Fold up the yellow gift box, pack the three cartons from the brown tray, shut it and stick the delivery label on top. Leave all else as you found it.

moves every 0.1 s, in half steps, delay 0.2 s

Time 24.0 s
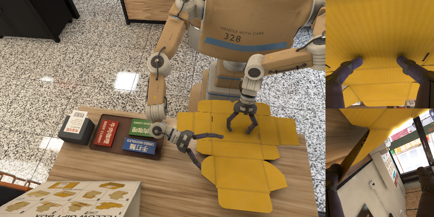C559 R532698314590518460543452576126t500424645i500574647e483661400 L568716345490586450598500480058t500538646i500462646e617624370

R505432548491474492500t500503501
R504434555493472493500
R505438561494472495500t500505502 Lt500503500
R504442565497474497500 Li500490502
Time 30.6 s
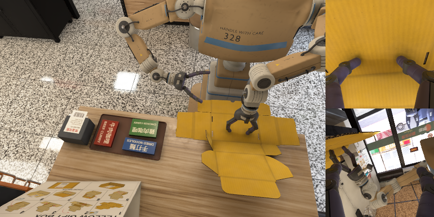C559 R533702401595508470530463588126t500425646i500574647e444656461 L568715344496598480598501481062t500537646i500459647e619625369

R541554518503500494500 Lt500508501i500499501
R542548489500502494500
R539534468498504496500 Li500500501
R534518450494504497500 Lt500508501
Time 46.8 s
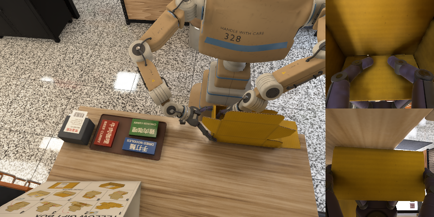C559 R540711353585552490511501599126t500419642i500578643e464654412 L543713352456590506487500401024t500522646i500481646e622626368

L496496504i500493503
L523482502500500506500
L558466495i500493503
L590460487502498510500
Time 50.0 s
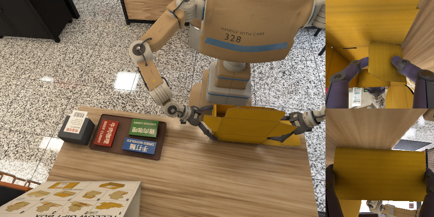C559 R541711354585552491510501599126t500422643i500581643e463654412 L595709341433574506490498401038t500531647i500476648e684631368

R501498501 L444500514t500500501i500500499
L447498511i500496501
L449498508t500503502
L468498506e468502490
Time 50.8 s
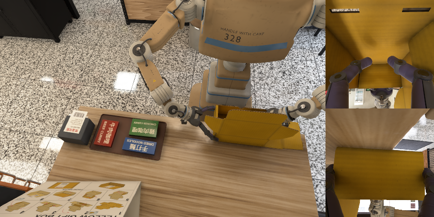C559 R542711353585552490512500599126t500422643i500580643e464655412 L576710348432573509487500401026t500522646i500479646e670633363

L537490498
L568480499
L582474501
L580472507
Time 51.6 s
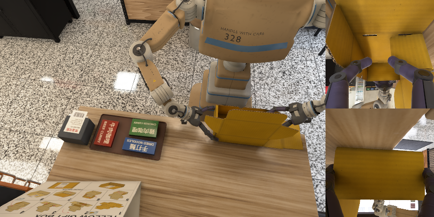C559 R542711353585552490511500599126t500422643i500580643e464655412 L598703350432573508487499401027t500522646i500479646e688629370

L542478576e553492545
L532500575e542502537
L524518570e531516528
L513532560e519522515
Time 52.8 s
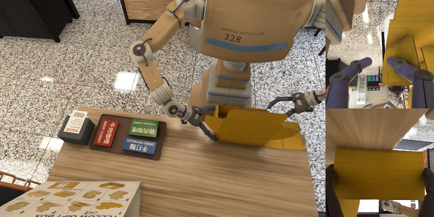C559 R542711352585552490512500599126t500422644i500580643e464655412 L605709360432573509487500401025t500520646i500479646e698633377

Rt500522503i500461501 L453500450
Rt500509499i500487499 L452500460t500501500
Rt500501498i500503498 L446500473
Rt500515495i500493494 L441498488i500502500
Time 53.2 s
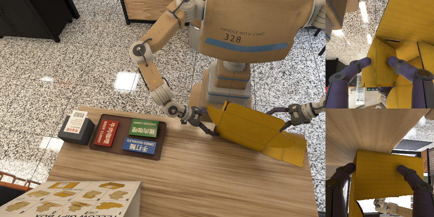C559 R542711353585552491511500599068t500451651i500535651e464655412 L597709350433573509486500401028t500522646i500477647e690633371

Rt500514496i500495495 L439498499t500499500e448504477
Rt500511497i500495497 L444498506t500498500i500503500e452502481
Rt500503499i500502499 L444498509e452502484
Rt500500499i500503500 L448496507t500501500i500501500
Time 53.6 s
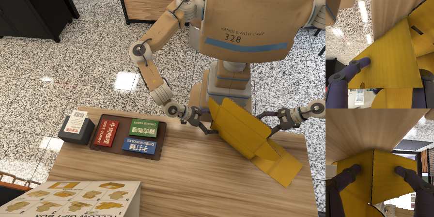C559 R541711353585552490512499599056t500461646i500533646e464654412 L584710347433574510486500401030t500523647i500476647e677634365

Rt500501500i500504500 L487492499
Ri500503500 L532486494t500505499i500503500
L563484489t500504499
Rt500492500i500514500 L573486490t500503499i500505499
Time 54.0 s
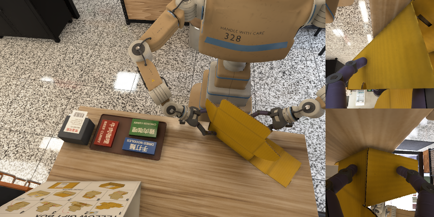C559 R541711352585552490512500599065t500456646i500537646e464654412 L583709347433573510486500401037t500525647i500472647e676634365

Rt500475500i500525500 L575488492
Rt500474501i500527501 L545492497
Rt500483500i500521500 L517496499
Rt500492500 Lt500499500
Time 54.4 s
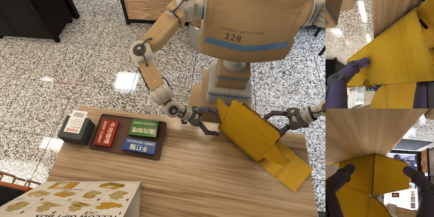C559 R542711353585552491511500599105t500437647i500559647e464654411 L596707345432573509487499401037t500529646i500475646e687632369

Rt500495499 Li500501500
Lt500498500i500500499
Rt500499500
R497494506t500498500i500503500 Lt500496499i500506498
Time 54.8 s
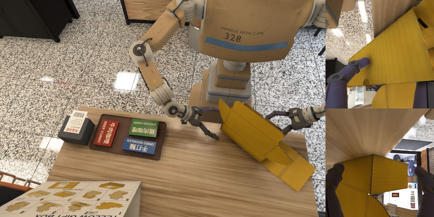C559 R542711353585552491511500599125t500428646i500570647e464654411 L596707345432573509487500401037t500529646i500475646e687632369

R486486522503504505500 Lt500489497i500517495
R472476540508506509500t500498500i500503500 Lt500482494i500527490
R467472546509506511500 Li500523492
R467472546509506511500 Lt500487496i500517494
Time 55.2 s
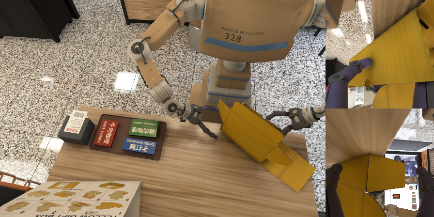C559 R540709355583554490513498599126t500426646i500573647e462653413 L596707345432573509487500401022t500522644i500483644e687632369

R470472546509506511500 Lt500487496i500514495
R473470543509506514500 Lt500486496i500513496
R478468537509504514500 Lt500494499i500504501
R483466528509504514500 Lt500499501i500500502
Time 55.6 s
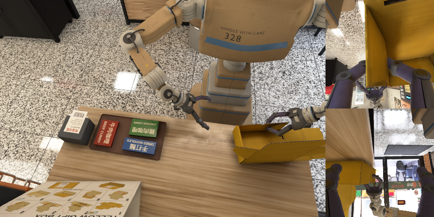C559 R533704365578562489519493598126t500425646i500574647e454648422 L596707345432573509487500401000t500512642i500496641e687632369

R491464522511504515500 Lt500497500i500504500
R498462514512504516500 Lt500496499i500506498
R505460510512504516500 Lt500495499i500507498
R507458507512502516500
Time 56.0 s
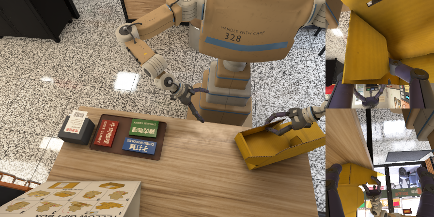C559 R529697370570571491524489596126t500426646i500574647e452642425 L596707345432573509487500401001t500511644i500494644e687632369

R510458504511502518500
R510462504509502516500 Lt500494498i500508497
R506476503506502511500
hold
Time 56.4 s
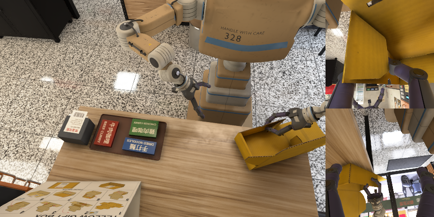C559 R531689371560580496529484594126t500426646i500574647e456633418 L596707345432573509487500401000t500511644i500494644e687632369

Lt500494498i500509497
hold
Lt500493498
hold
R502498504
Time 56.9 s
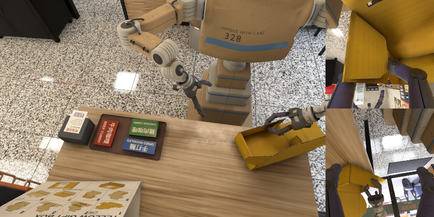C559 R531688371558581496529483594126t500426646i500574647e456632417 L596707345432573509487500401000t500511645i500494645e687632369

L500496503i500510496
hold
hold
R504498501 L497498503500502500500
R524498497 L487498512500508500500
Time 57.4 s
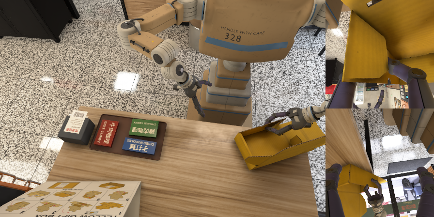C559 R531688371558581496529483594126t500426646i500574647e456632417 L596707345432573509487500401000t500511645i500494645e687632369

R544496493 L477496520500516500500
R553496491501500501500 L472496526499520501500
R553498491503500503500 L470496527499522501500t500491496i500512494
R555498490505500507500 L470498527500522500500
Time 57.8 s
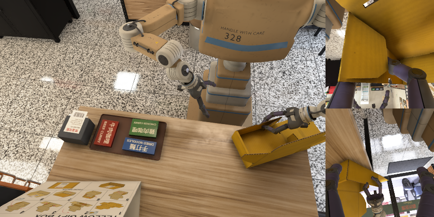C559 R538688370558581497529483594126t500426646i500574647e461632412 L592707349433573515477500403000t500511645i500494645e683632367

R555498490505502510500 L472498526500520500500i500513494
R556500488505504512500e560478451 L472496526500520500500t500490496i500514493
R555500490506502514500 L472496526500520500500
R553498489506502511500 L472496526500522500500i500515493
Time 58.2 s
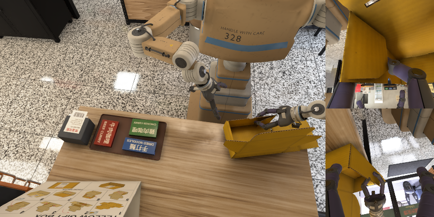C559 R550688367552585500532481593126t500426646i500574647e472629402 L586707354437573526462500407000t500510645i500494645e675631364

R553500489506504511500 L469498526499522501500t500488494i500518490
R553500489508504512500 L469498526499520501500i500519490
R551498492506502511500e576474475 L473498524500518500500t500487494
R532498494502502507500 L484496518500512500500i500520490
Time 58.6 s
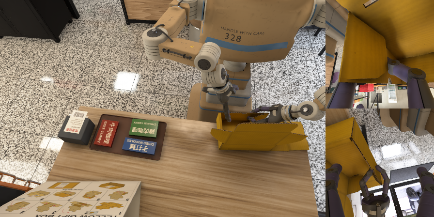C559 R560689365546589503535479591126t500426646i500574647e483626396 L580707359441573534450500413000t500510645i500494645e669631362

Lt500487494i500521489
Lt500486494
R499496504500500500500 Lt500486493i500521488
Lt500485493i500522488
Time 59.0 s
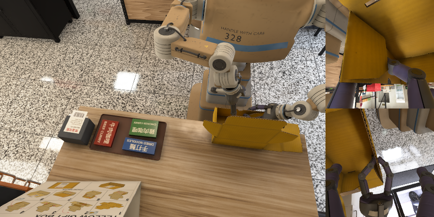C559 R565689363542591505537478591126t500426646i500574647e493623392 L578707361443573538444500417000t500510645i500494645e663631361

R500498503 Li500523487
Lt500485492
L499498501t500484492i500524486
hold
R497498503
Lt500483492i500525485
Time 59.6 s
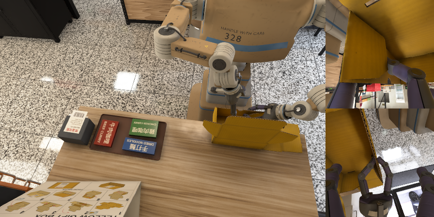C559 R565689363542591505537478590126t500426646i500574647e493623392 L577707361443573538444500417000t500509645i500494645e663631361

Lt500483491i500526484
Lt500482490i500527483
hold
R504516501
R513548498499498501500
R518570495500498503500
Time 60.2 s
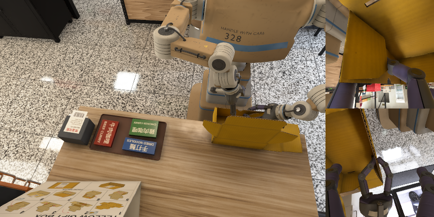C559 R565689363542591505537478590126t500426646i500574647e493624392 L577707361443573538444500417000t500509645i500494645e663631361

R518574495
R514566496499500501500
R511554499499500501500
R504542501 Lt500491496i500515493
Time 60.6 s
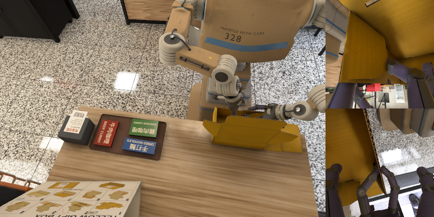C559 R569704362540591506536478591126t500426646i500574647e498632390 L577707361443573538444500417000t500509645i500494645e663631361

R501528501 Lt500499500i500501500
R500518503 Lt500502500i500498500
Lt500504500i500496500
Lt500509500i500490500
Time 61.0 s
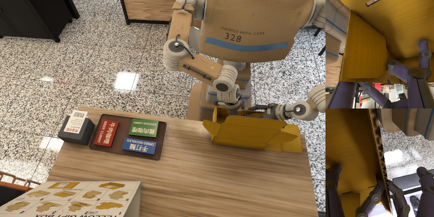C559 R570711361540592506536479591126t500425646i500574647e499636389 L578707361443573538444500417000t500510645i500494646e663631361

R497506503 Lt500510500i500489500
Lt500505501i500492501
hold
hold
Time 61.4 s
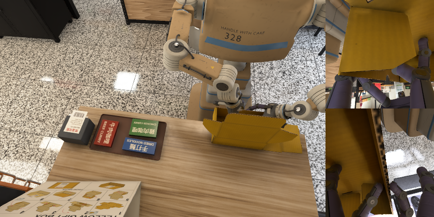C559 R570712361539592504536481591126t500426646i500574647e499636389 L577707361443573538444500417016t500518645i500485646e663631361

hold
hold
hold
L501472501t500502500i500497500
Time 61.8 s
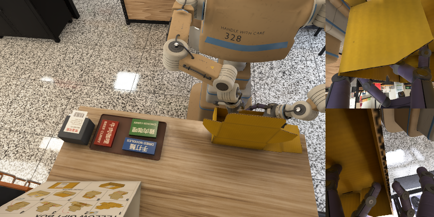C559 R570712361539592503536481591126t500426646i500574647e499636389 L577707361443573538444500417021t500519646i500482647e663631361

L504448501t500505500i500494500
Rt500499500 L513440501499498501500t500505500
L523448499499492501500t500505500i500495500
L545468497496480504500t500504500i500496500e569488522
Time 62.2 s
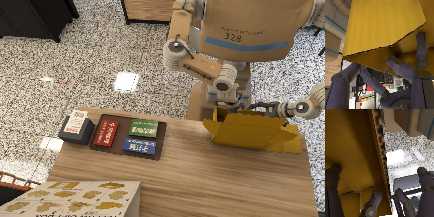C559 R570712361539592503536481591126t500426646i500574647e499636389 L578702361443573538444499417025t500521646i500479647e665628362

L566484495496470507500t500505500i500495500e601500531
L579492496495464512500t500505500i500495500e613512548
L579498496495464512500t500505500i500495500
L578504494495464512500t500504500i500495500
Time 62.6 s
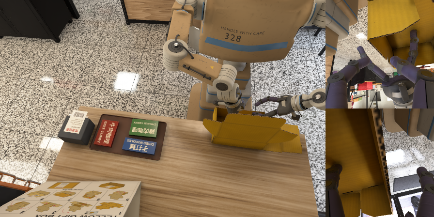C559 R570712361539592504536481591126t500426646i500574647e499636389 L589695360434571525459495409039t500528646i500473647e686626369

L572508492496464510500t500505500i500495500
Rt500499499 L569516492495464509500t500504500i500495500
L566522495495464509500t500505500i500495500
L565526494493464510500t500504500i500496500
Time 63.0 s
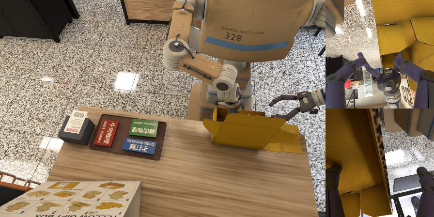C559 R570712361539592503536481591126t500425646i500574647e499636389 L603696358425566506483489402048t500533646i500468647e702630380

L565530494493464510500
L559532494492466512500
L555534496489468515500
L544534499485472516500
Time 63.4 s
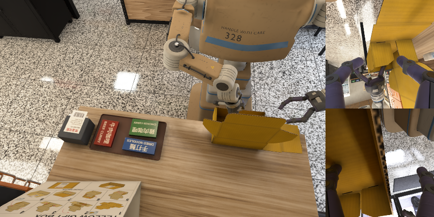C559 R570712361539592504536481591126t500425646i500574647e499636389 L618701355422561483510485402058t500538646i500463647e715637396

L536536502483476519500
L530538503480478522500
L526540504476480524500e493544496
Rt500500501 L522540506473482524500e484562485
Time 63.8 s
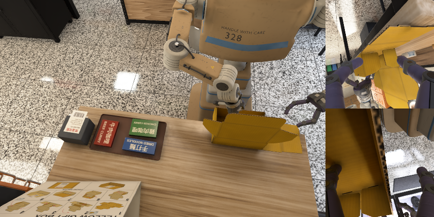C559 R570712361539592504536481591126t500425646i500574647e499636389 L627709354422549461532478408059t500538646i500463647e720642407

L519540506474482523500e475572477
L509522505484488515500
L499506504493496507500
hold
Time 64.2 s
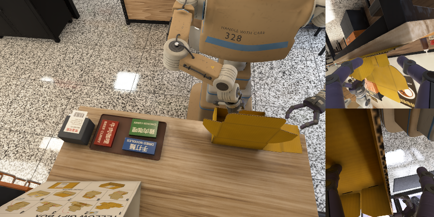C559 R570712361539592503536481591126t500426646i500574647e499636389 L633717354422527444548470418059t500538646i500463647e718653405

Rt500499499
hold
hold
hold
L496496502
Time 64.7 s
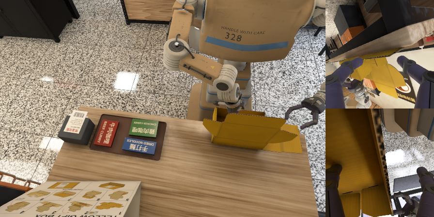C559 R570712361539592503536481591126t500426646i500574647e499636389 L633719354422523442551469420059t500538646i500463647e716656404

hold
hold
hold
L494500476499498499500
L490502454497498497500
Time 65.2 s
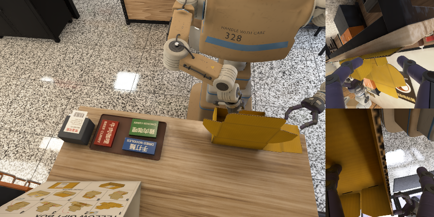C559 R570712361539592503536481591126t500425646i500574647e499636389 L633718354422523442551469420059t500538646i500463647e716656404

L487502445496498496500
L489496450
L490468467501502499500
L489440485506506500500
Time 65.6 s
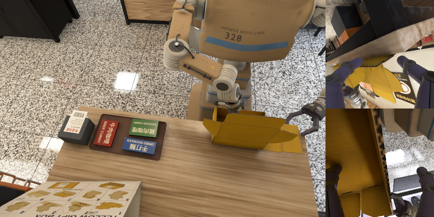C559 R570712361539592503536481591126t500425646i500574647e499636389 L631719345423523441551466421059t500538646i500463647e714657401

L484424494507506501500
L477424496510504501500
L469430496513500501500
L459432498516500501500i500501499
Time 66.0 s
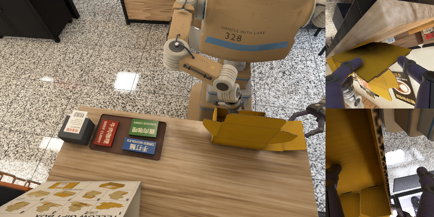C559 R570712361539592504536481591126t500425646i500574647e499636389 L628708341421525444549470418060t500538646i500462647e716651402

L452436497518498500500
Rt500501501 L448442499520496499500
L439450502518496498500e482484463
Rt500502501 L434460502517494496500e470486446
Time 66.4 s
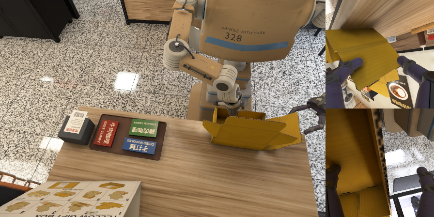C559 R570712361539592504536481591126t500424645i500574647e499636389 L618693340422533446550482416058t500538646i500463646e717645401

L428466503517492496500i500499501e461486436
L427470504518492495500i500498501e451484429
Rt500502501 L426472498519488493500e436470419
L426478493519484490500e411452410
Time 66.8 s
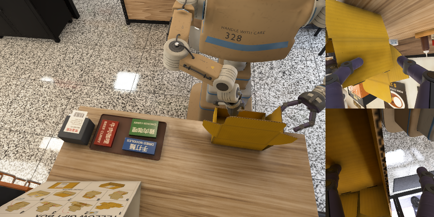C559 R570712361539592503536481591126t500425646i500574647e499636389 L604686340426541447554491416059t500538646i500463647e710642389

L429498493520480486500
L435520495520476483500
L448538499520472483500
L463548499519472482500i500497500
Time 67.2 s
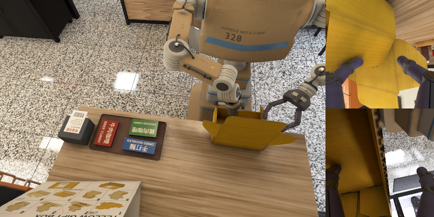C559 R570712361539592503536481591126t500425646i500574647e499636389 L590686338437555445565497424058t500538646i500464647e688631370

L479554503520472483500
L495558506522470485500i500497500
L509556508522468487500
L517554508521468489500i500499500
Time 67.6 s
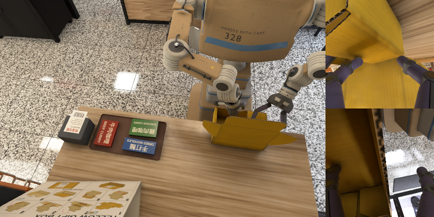C559 R570712361539592503536481591126t500425646i500574647e499636389 L585697338455568443578500438060t500538646i500462646e665626362

L523550507519468490500t500492499i500511499
L524540506515470492500t500492499i500512499e453504496
L516524506509476492500t500495499i500510499
L507508507505484494500t500496500i500510499
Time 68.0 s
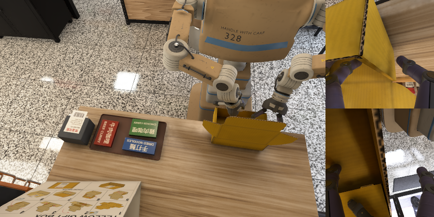C559 R570712361539592503536481591126t500425646i500574647e499636389 L589707339470577444589502455055t500535646i500463646e655627361

Rt500502500 L505502507504488496500t500495500i500510499
L502500507504488498500t500494499i500511498e473488503
L500500508504488498500t500493499i500513498
L500498508504488498500t500493498i500514497e471482506
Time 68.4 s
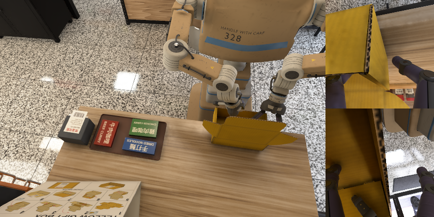C559 R570712361539592504536481591126t500425645i500574647e499636389 L591710340479581445594501467040t500528645i500471646e647625362

L502498507504488498500t500493499i500514497
L502498507503490497500t500492498i500514496e475482507
Rt500503502 L502498504503494497500t500493499i500514496
Lt500493499i500516496
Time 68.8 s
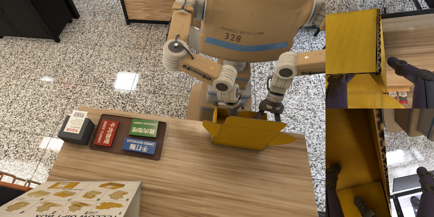C559 R570712361539592504536481592126t500425645i500574647e499636389 L591710341485582445597501474025t500520644i500479645e642622362

L503498503t500493499i500516495
Lt500492498i500518494
L503498503t500490497i500520493
Rt500503501 L503496503t500489496i500521492
L503492503t500488496i500523491
